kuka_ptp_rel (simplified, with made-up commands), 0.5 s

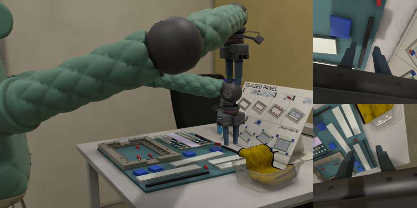R joints 114 38 -97 87 -72 98 -129, 844 -192 334, 0 0 -100, -3 -100 0, 46. L joints 96 18 -103 67 99 -81 -35, 965 32 50, 0 0 -100, 99 13 0, 36. Torso joints 490. Camera 233 -1225 476, 31 94 -18, 95 -32 -3

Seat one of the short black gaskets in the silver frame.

L: PTP_REL {A1 -1.32, A2 -0.37, A3 -0.04, A4 -0.66, A5 -0.86, A6 0.79, A7 -0.15}
L: GRIP(19.9)
